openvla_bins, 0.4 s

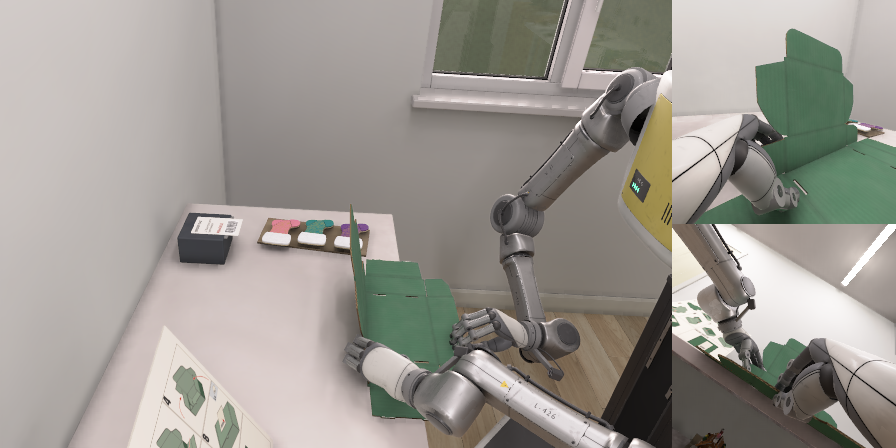R 256 254 1114, -92 37 9, -36 -76 -54, 0, tips 17 43 133, 24 57 135, 7 58 135, -12 55 129. L 83 261 1046, -4 20 98, 89 45 -5, 56, tips 14 -21 134, 25 -94 133, 7 -91 135, -11 -92 131. Base. Camera 1598, 6 -85 -53

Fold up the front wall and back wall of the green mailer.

128 126 127 128 127 130 0 128 127 128 128 127 127 128 128 128 128 127 127 128 126 127 128 128 128 185 126 135 127 129 129 129 128 128 128 128 128 128 128 128 128
